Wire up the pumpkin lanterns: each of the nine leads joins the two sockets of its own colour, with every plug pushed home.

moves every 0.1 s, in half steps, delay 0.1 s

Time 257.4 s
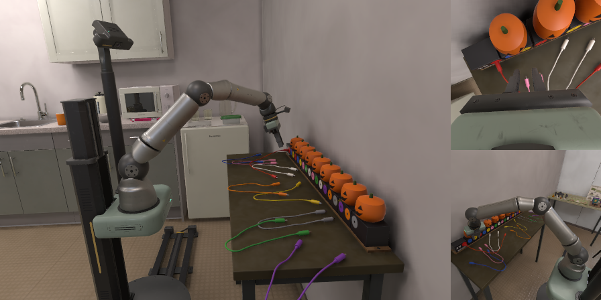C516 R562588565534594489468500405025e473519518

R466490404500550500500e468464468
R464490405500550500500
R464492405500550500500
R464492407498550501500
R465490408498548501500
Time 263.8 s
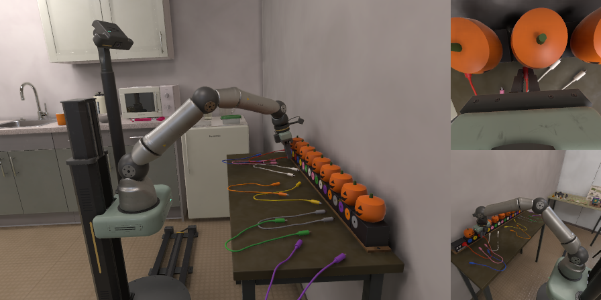C516 R570599553524597501502500400010e480525506

R506500500
R513500501
R517502500499500498500
R523500497500500496500
R533500495501500493500
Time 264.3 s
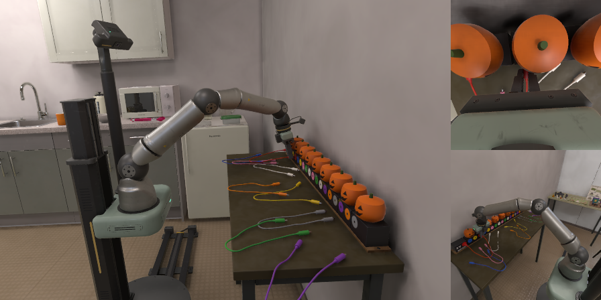C516 R571599553524597500502500400010e481526507

R541502494501500491500
R539504495
hold
hold
R514502498500500494500
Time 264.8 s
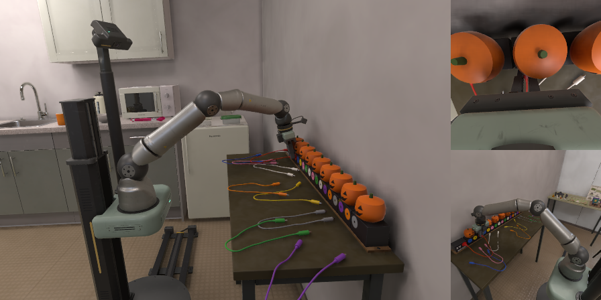C516 R573599553524597500502500400010e483529508

R502500499501500497500
R498500501500500500500e499498492
hold
hold
hold
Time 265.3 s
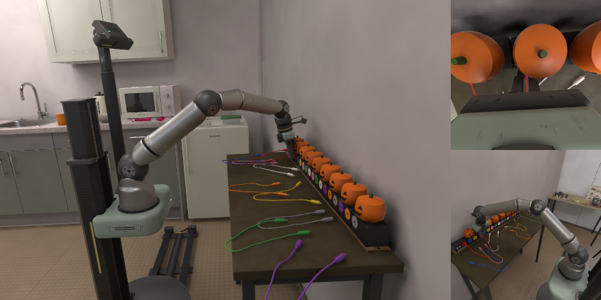C516 R573599553524597500502500400010e482528507

R497500499500500500515
hold
hold
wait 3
R496480501
R491460493
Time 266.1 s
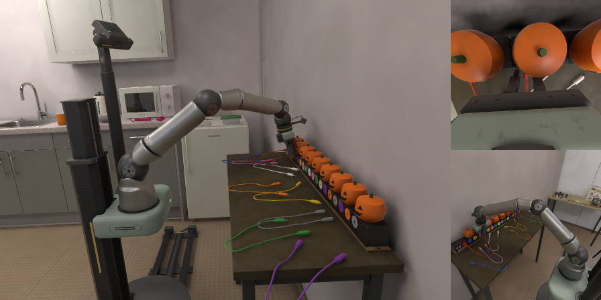C516 R572599553524597500502500400025e482527507

R487458456501500497500
R487472415500498496500
R489486386500496496500
R492500378500496496500
R493506371500496494500e461476425
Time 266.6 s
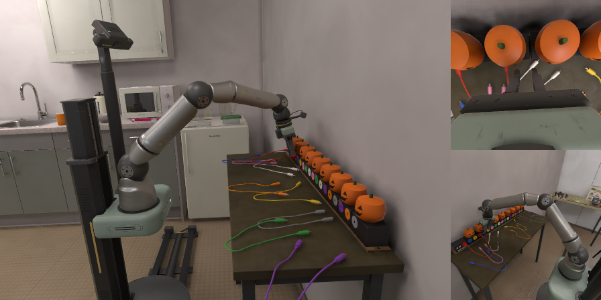C516 R569591537527596501504500400025e474518497

R491504372500496494500e462480427
R492504374501496493500e462484433
R492504374501496493500e464488437
R491504372500496494500e466494438
R492506374500496494500
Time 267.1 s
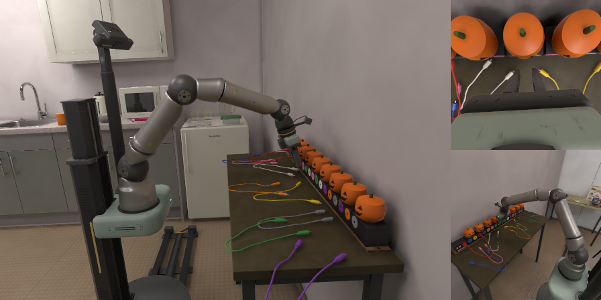C516 R567592502533594503507500400025e464513478

R492506374500496496500
R494504373502498495500
R494504373501498493500
R492504374500496494500e474520435
R491506372500496494500
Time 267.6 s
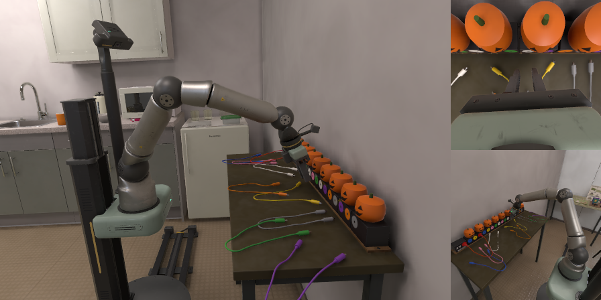C516 R565593467538592505511500401025e456515462

R491506372501496493500
R492504378501496493500
R495504386500496494500
R496504411500498496500
R496504441
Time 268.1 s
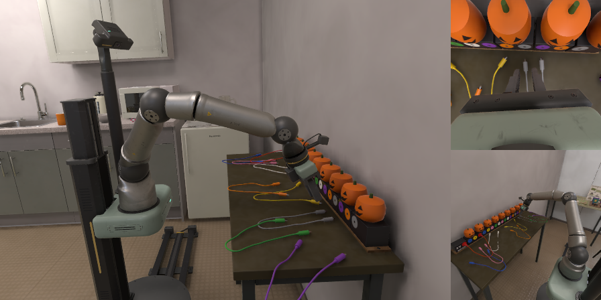C516 R563594433544590507515500401025e450523445

R497502471499500498500
R500500489
hold
R501500502
R501502502
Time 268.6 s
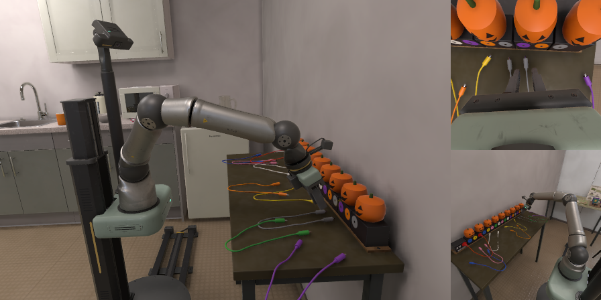C516 R563595425545589507515500401025e450526441

R505514502501500491500
R512530502502500484500
R520542503503500486500e498526475
R528546506503498490500e513534480
R523540504e518526491
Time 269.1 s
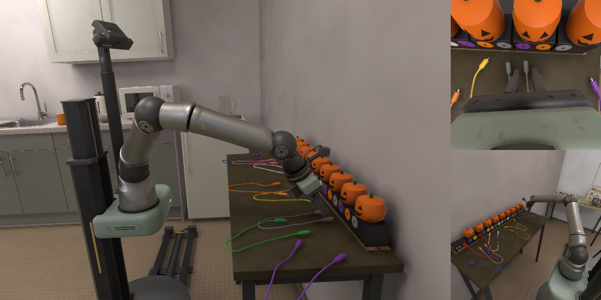C516 R565600426552585508515500401025e449529438

R516526502e516516498
R509514501e509508501
Re503504501
hold
hold
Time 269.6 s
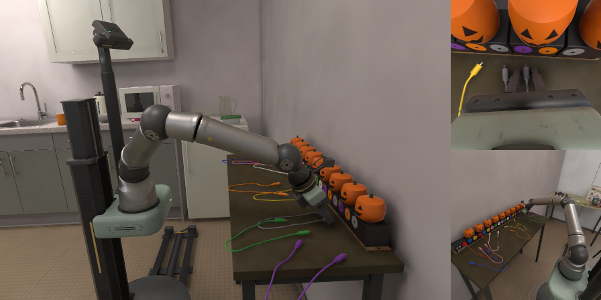C516 R569607426554584509516500401025e452533437

R500498500500500500475
hold
R500500500
hold
hold
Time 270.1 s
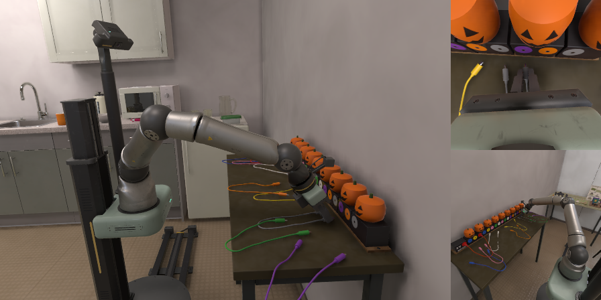C516 R569607426554584509516500401010e452533437

hold
R488482498
R476462494
R465442488500502500500
R462436476501504502500
R483448442501512502500
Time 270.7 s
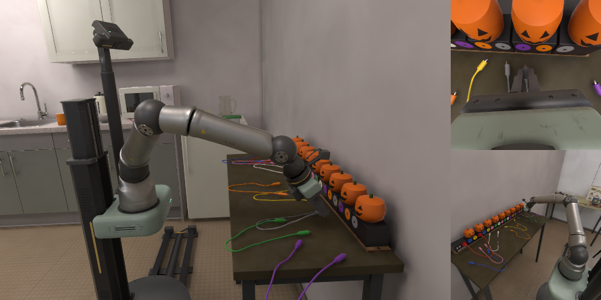C516 R565600425554584508515500401010e447528438

R510476412499520503500
R531512421499518503500
R539530448498512501500
R542532475
R535518495
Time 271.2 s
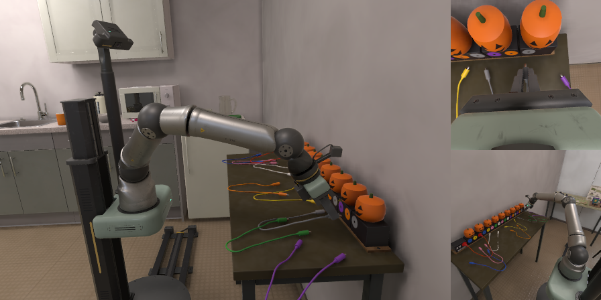C516 R567596408553585502503500400010e452533437

R520506501
hold
hold
hold
R509500501
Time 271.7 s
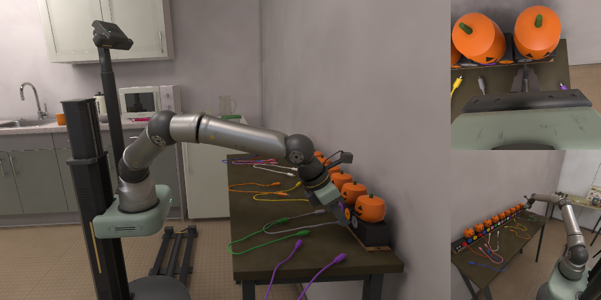C516 R572598407553585501502500400010e457537437

R515500500502502499500
R520500503501502497500
R521498504500500496500
R531500507500500494500
R539502510499500492500
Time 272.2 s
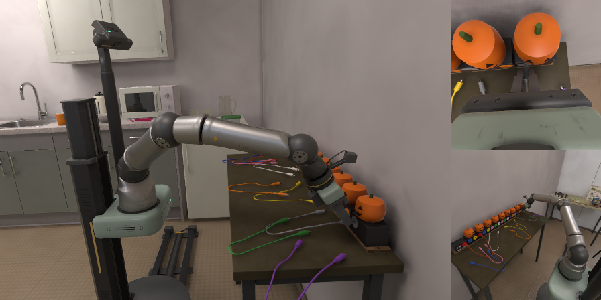C516 R574598407553585501501500400010e459539438

R539502510e514520497
R534502510501498491500e509516494
hold
hold
R515500505500500496500
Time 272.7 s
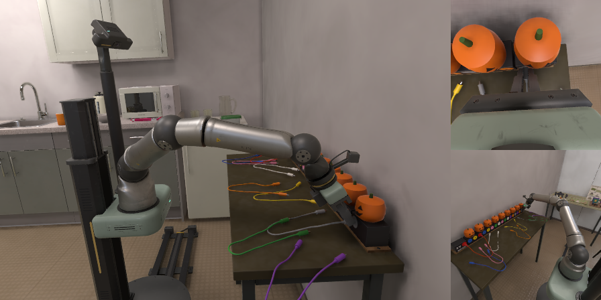C516 R576598407553585500501500400010e461541438

R503500501501500497500
R500500500502500499500
hold
hold
R501500502500498500515
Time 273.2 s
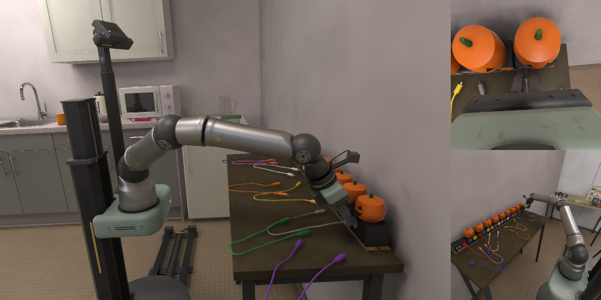C516 R576598407553585501501500400010e460540438

hold
hold
hold
hold
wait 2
R487482501
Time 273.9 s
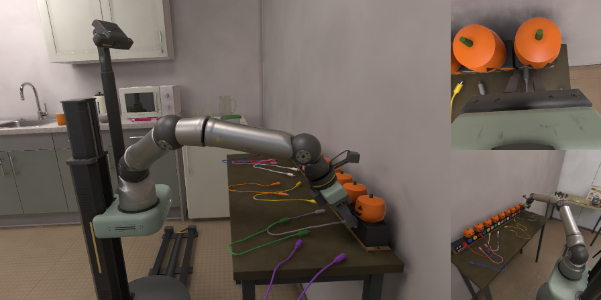C516 R576598407553585501502500400025e460540438

R475464508
R465464542500492511500
R462482582499482524500
R467498610497476531500
R470510613496476532500
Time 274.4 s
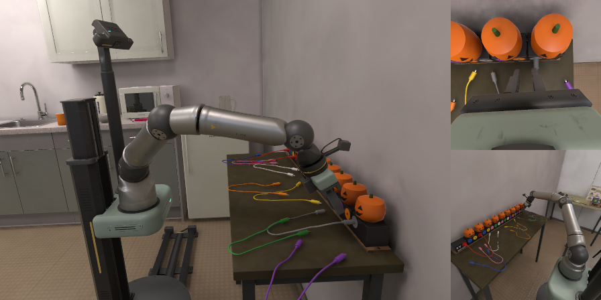C516 R569592416545589504508500400025e456532441

R478514591496480527500e519488531
R484508562497486519500
R491506532
R497502510499498503500
R499500498
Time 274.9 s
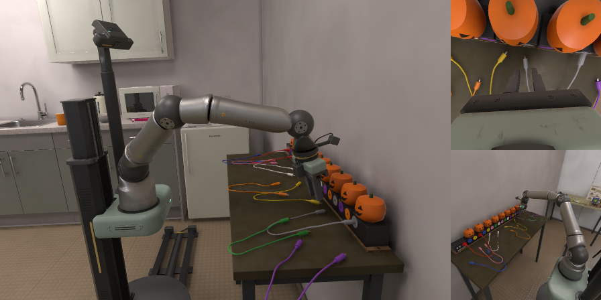C516 R564594437526596506523500403025e460527448

hold
R502502499
R504516500
R508530503
R512544504
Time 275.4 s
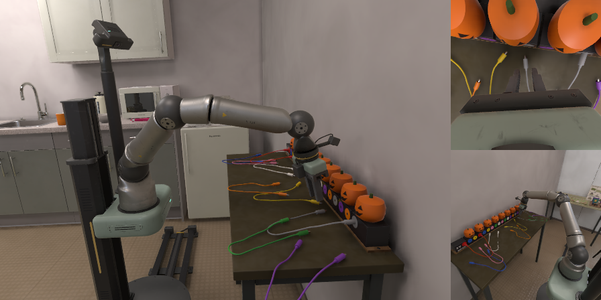C516 R564596437525597506523500403025e460528448

R514552503
R512546502
R507532501
R505514502
R503504501
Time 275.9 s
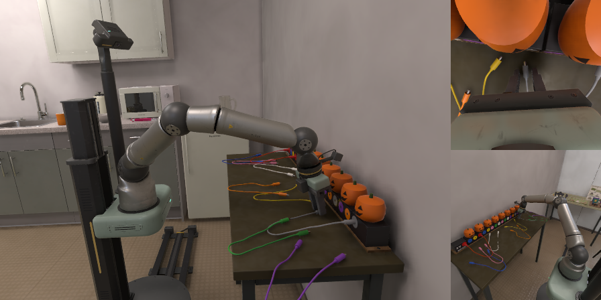C516 R567607437525597506524500403025e464533447

R500500500
hold
R500500500500500500475
hold
hold
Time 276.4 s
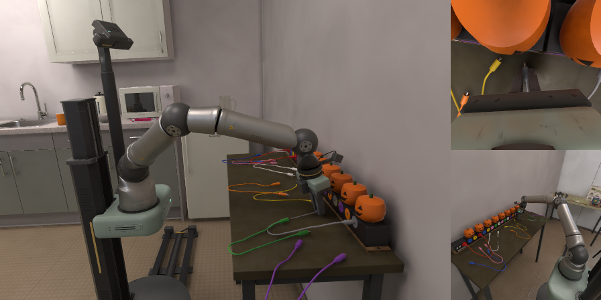C516 R567608438525597506523500403011e464533447

hold
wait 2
R496480500
R491460499501504502500
R498454501500518500500
R512466502500532500500
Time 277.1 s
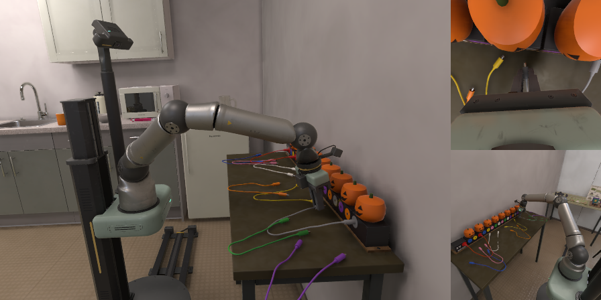C516 R566602437525597505520500402010e463531448

R523482504500530500500
R529496503500520500500
R522502502
R509500501500502500500
hold
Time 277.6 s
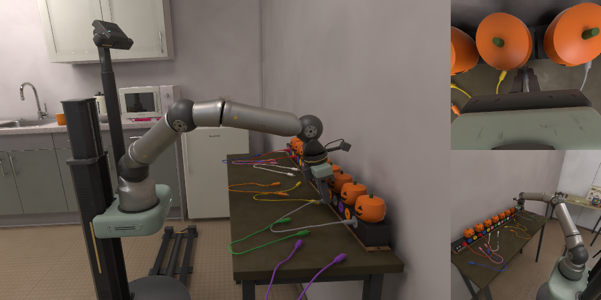C516 R572599438526597501502500400010e468531453

hold
R506500500
R513502499
R518502501499500498500
R521500504500500496500
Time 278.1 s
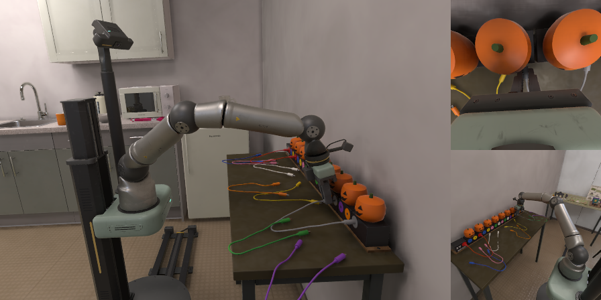C516 R573599438525597501502500400010e469533454

R533500506500500494500e515520500
R540502508501500491500
R540502508
R531502507
hold
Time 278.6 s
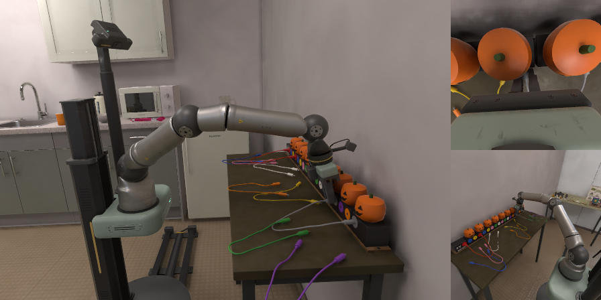C516 R575599438525597501501500400010e472536454

hold
R514502503500500494500
R503500501499500498500
R498500501
hold
hold
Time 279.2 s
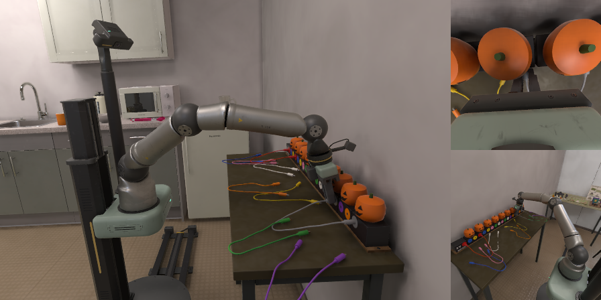C516 R575599438526597500501500400010e471535454

R499500503501500502515
hold
hold
hold
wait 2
R493478499
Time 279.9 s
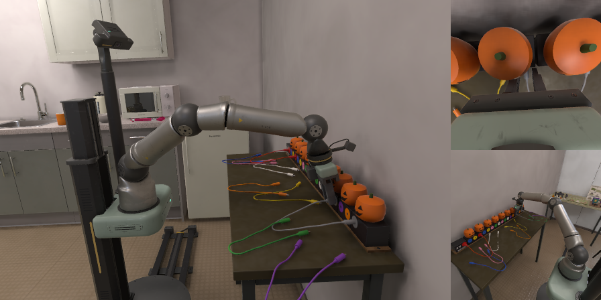C516 R575599438525597500501500400025e471535454

R484458504
R460460534500510500500
R434478567500522500500
R419492587499528498500
R414506593500530500500
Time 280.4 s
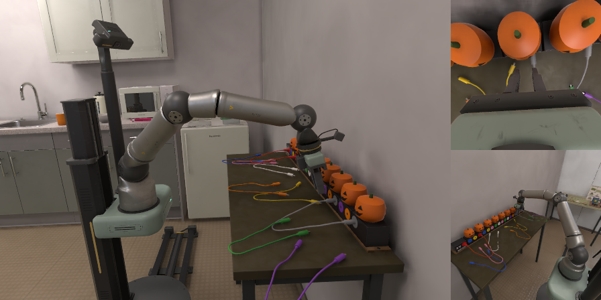C516 R566592446525597498493500400025e462522457

R413512595501530502500e437428558
R419512593501528502500
R436510571500522500500
R457508548500514500500
R479504523
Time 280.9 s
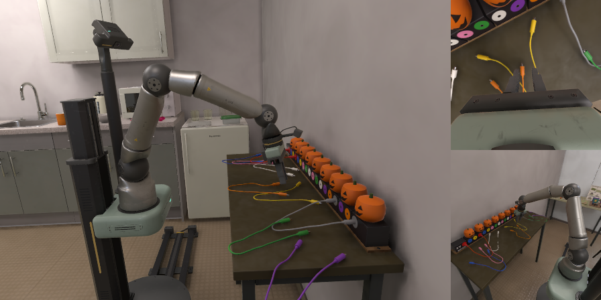C516 R545594470525596491468500405025e446503473

R495502509501502502500
hold
hold
hold
hold
R504514499
